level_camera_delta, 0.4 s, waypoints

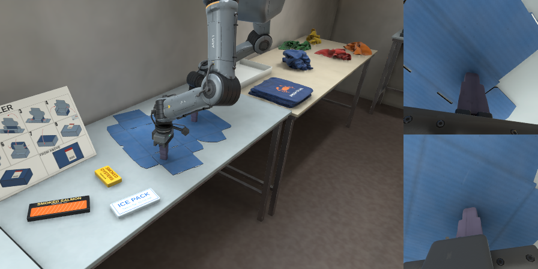R 4 803 1515, 0 100 0, 34 0 94, 0. L -115 803 1174, 0 100 0, -31 0 -95, 0. Base. Camera 818, 3 51 86, 100 -5 0

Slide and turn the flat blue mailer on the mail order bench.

R455503515500458500504 L592503495500456499500 B500500500
